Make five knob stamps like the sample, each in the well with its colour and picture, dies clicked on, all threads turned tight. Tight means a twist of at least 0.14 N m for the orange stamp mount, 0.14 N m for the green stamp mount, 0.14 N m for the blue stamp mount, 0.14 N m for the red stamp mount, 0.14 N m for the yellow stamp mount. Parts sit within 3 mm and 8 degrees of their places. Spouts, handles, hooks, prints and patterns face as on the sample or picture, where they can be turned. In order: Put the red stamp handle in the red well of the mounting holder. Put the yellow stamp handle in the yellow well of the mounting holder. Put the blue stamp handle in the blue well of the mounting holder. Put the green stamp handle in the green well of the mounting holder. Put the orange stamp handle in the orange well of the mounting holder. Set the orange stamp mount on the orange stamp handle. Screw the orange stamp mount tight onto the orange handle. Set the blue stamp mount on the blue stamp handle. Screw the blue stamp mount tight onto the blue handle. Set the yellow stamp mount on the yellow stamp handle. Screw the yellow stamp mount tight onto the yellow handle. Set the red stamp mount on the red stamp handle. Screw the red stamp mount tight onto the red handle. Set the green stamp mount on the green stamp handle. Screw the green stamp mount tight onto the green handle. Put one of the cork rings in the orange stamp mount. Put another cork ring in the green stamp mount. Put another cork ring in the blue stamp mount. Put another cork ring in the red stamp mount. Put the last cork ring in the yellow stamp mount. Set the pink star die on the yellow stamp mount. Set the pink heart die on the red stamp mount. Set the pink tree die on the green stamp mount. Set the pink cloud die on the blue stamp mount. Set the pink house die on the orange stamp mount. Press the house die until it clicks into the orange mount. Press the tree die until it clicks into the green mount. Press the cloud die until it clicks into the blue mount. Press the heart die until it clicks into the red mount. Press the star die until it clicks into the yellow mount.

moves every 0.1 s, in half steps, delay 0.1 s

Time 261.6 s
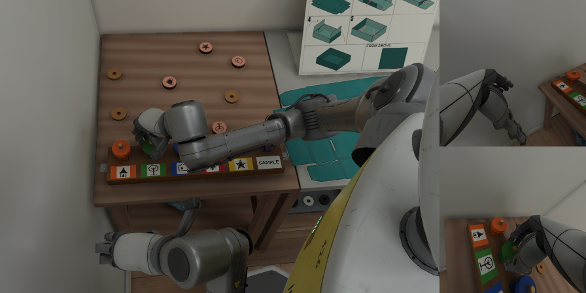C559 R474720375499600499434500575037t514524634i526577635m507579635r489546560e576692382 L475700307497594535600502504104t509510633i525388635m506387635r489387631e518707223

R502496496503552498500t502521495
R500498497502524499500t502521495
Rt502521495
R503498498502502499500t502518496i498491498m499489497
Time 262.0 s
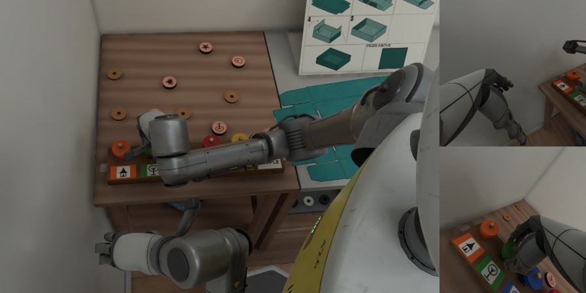C559 R474719374499600500461500592037t514524634i526577635m507579635r489547560e566697370 L475700307497594535600502504104t509510633i525388635m506387635r489387631e518707223

Rt501514497i498493499m499491498
Rt501514497
Rt501509498i500495499m500494498
R502498499500496500500t500502500i500499500m500499500
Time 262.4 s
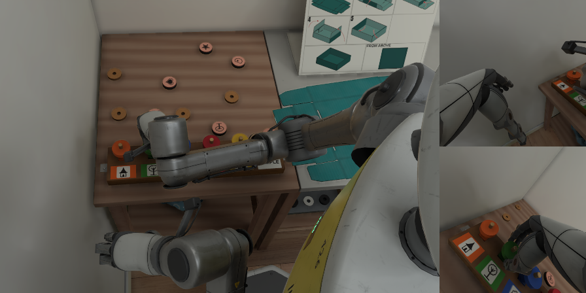C559 R474719374500600500462500592038t514524634i525578636m506579636r489547560e566697370 L475700307497594535600502504104t509510633i525388635m506387635r489387631e518707223

R502498499500480500500t500499500i501500500m501500500
R502498499500444500500i500501500m500501500e544476559
R502498499500412500500
R506498501500398500500t500499500i500501500m500501500
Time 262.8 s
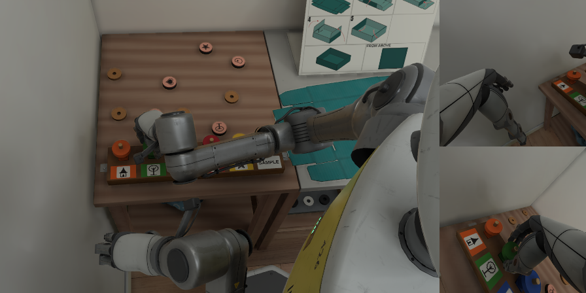C559 R474720374500600501432499573042t514522634i526579636m507580636r489547560e573693380 L475700306497594535600502504104t509510633i525388635m506387635r489387631e518707223

R506498501498396501500t499496500i500504500m500504500e563426608
R502498499497396500500t499495500m500505500r500498504
R502496499497396500500t500497500m500503500r500499505
R502494499496396501500m500500499r500499506
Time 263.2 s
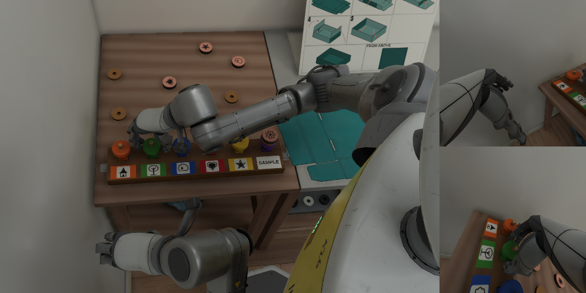C559 R474720374501600501400501508050t513518634i526583636m507585636r489545563e582676401 L475700307497594535600502504104t509510633i525388635m506387635r489387631e518707223

R502496499496396501500r500499506
R501496502498396501500m500499500r500499505
R500494503498396501500r500498504
R500494503497398500500r500499502e417404537
